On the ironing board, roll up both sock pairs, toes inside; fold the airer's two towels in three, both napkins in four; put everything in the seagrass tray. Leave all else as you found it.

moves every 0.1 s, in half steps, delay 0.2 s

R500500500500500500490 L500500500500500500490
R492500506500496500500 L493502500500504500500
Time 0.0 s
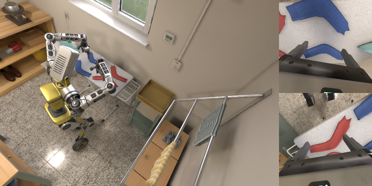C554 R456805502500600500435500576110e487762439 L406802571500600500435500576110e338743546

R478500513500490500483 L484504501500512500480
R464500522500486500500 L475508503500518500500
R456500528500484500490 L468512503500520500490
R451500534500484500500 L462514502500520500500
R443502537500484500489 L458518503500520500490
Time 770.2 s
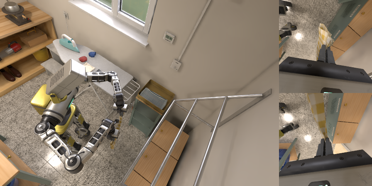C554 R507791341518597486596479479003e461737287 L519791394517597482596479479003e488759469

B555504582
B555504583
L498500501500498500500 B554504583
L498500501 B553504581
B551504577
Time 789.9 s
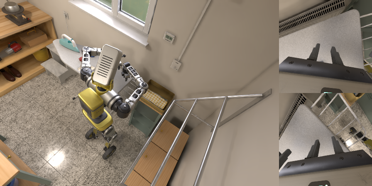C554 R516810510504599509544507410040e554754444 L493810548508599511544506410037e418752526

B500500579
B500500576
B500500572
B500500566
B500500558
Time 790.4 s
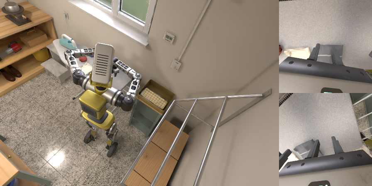C554 R485810519501599510567507426040e540754467 L452810549505599513567506426037e386752507

L501500502 B500500548
R502500499 B500500538
L503500500 B500500527
R503500500 B500500514
L503500500
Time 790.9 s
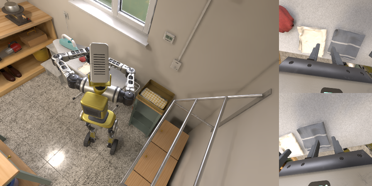C554 R462810520499599510581507442040e526754481 L424810543502599514581506441037e368752489

R503500500
hold
L500500500
hold
hold
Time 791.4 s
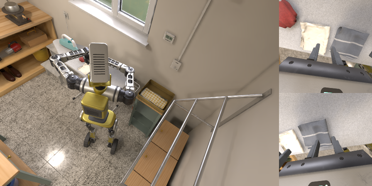C554 R460810520498599510582507443040e525754482 L421810542502599514582506443037e366752486

R500508500 L500508500
R500520500 L500520500
R500536500 L500536500
R499546498 L500548500
R497554500 L500556503
R497560500 L498558501
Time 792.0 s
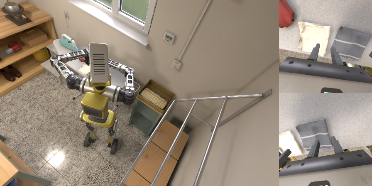C554 R460815520498599510582507443040e525756482 L421815542502599514582506443037e367753486

R498558501 L498556501
R499552498 L500552500
R500538500 L500540500501500502500
R500526500 L500526500
R500518500 L501518502
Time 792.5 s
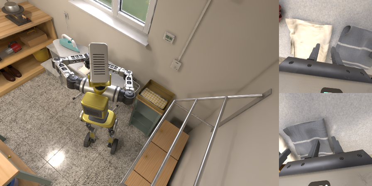C554 R459829520498599510582507443040e523763480 L421830542502599514582507443037e368759487

R500514500 L500514500
R500508500 L500508500
R500504500498500501496 L498502501500500500495
R498504501 L497502502
R495502503500500500493 L495502503500500500495
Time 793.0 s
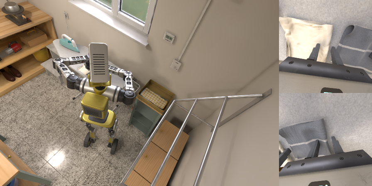C554 R459833520498599510582507444039e522766480 L421833542501599514582507443037e369760487

R492502506 L493502505
R493502505500500500494 L493500505500500500495
R492502506 L493500505
R493500505500500500494 L495500503500500500495
R493500505 L495500503
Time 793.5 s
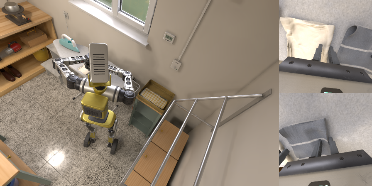C554 R458833521498600509582507443024e521766480 L420833543501599514582507443022e369760487

R493500505500500500495 L495500503500500500496
R493500505 L495500503
R493502505500500500493 L496500505500500500495
R493500505500500500493 L495500506
R493502505 L493500505500500500497
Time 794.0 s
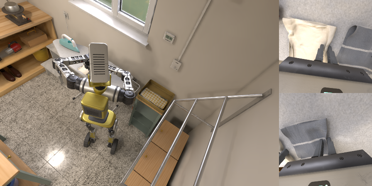C554 R457833522498600509582507443009e518766480 L419833544501599514582507443007e369760487

L495500503
R497502502 L497502502500500500497
R498498501 L498498501
R498492501 L498492501
R498484501 L498484501
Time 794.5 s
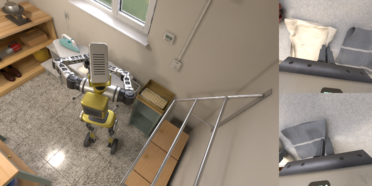C554 R456833523498600509582507443007e516766479 L418833545501599514582507443003e368760487

R497480502501500502495 L498480501
R498486501 L500486500
R500496500500500500500
R500500500
hold
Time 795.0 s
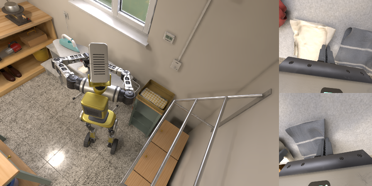C554 R455829523498599510582508444003e517764480 L417829545501599514582507443003e368759486

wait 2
R497490502 L497488502
R495478503 L495476503
R492466506 L492466506
R490460507 L489462508
R487454509499500498500 L487454509499500498500
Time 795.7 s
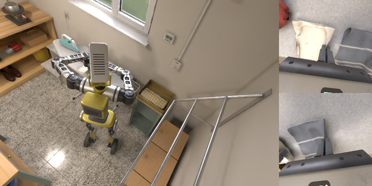C554 R455827523498600510582507443003e516763480 L417827545501599514582507443003e367758486

R487450509498500497500 L487450509498500497500
R488446511497500495500 L489446508498500497500
R490444510 L490444510498500497500
R491446509498500497500 L492444510498500497500
R496446508497500495500 L494446509497500495500e500474503
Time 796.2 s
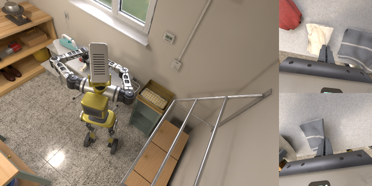C554 R451815526500600508582505444003e511756481 L414815547503599513582505443003e366754485

R500450507 L499450508e503480505
R505454507498502497500 L502456506496500498500e507486507
R507460507 L506462505e507488507
R506468505499500498500e497472500 L508466504e503492505
R506474501 L508474501e503490505
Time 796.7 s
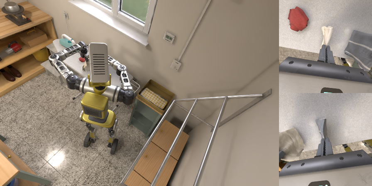C554 R451801528503600506582501443003e506748480 L413801550506599510582501443003e366749486

R506478501 L508478501
R504490499
R501496502
hold
hold
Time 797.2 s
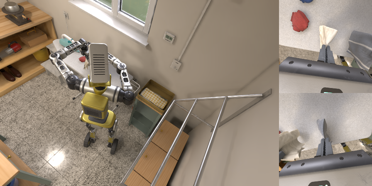C554 R452795528504600505582500443003e506743480 L415794550506599510582500443003e367747488

hold
hold
hold
hold
hold
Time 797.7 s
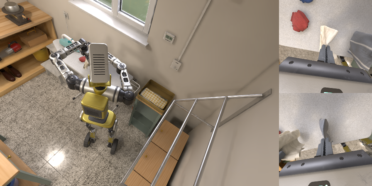C554 R452794528504600505582500443003e506743480 L414795550507599510582500443003e367747488

hold
hold
hold
hold
hold
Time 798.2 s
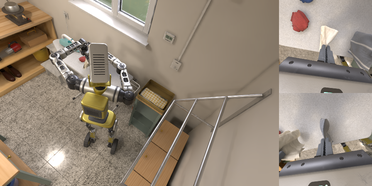C554 R452794528504600505582500443003e506743480 L414795550507599510582500443003e367747488

hold
B500500499
B500500493
B500500482
B500500470
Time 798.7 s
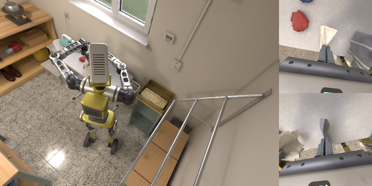C554 R452795528504600505582500443003e506743480 L414795550507599510582500443003e367747488

R503500500 L503498500 B500500458
R503500500 L503498500 B500500448
R503500500 L503500500 B500500439
L503500500 B500500432
R502500499 B500500426
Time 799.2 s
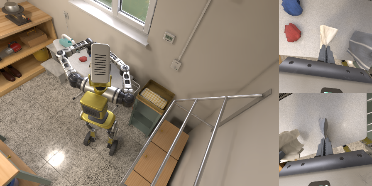C554 R467795529504600505575500433003e515743475 L432794556508599509575500433003e378747499

R502500499 B500500422
B500500421
B500500421
L500500500 B500500424
B500500428
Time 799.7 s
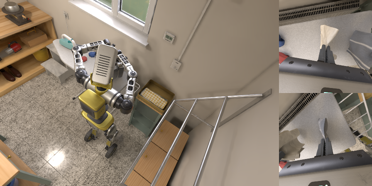C554 R501795525505600503554500416003e532743460 L474794560510599506554500416003e407747520

B500500434
B500500441
B500500450
B500500461
R498500501 L498500501 B500500473
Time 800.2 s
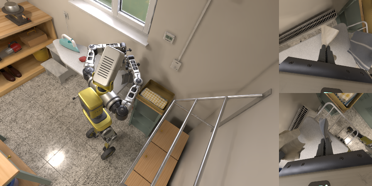C554 R530795513506600502531500405003e543743442 L513794553511599504530500405003e438747532

L497500502499500498500 B500500485
R497500502 L494500502
hold
hold
L502500499
